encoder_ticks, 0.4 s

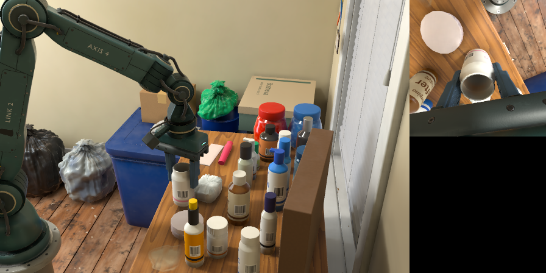R joints 20 13 115 1 52 -45, 352 -128 81, 0 -1 -100, -42 91 0, 49. Camera -82 -863 656, 49 73 -48, 83 -56 -1
2272,2196,3361,2054,2635,1537,49

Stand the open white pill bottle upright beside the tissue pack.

2272,2203,3368,2053,2620,1538,39
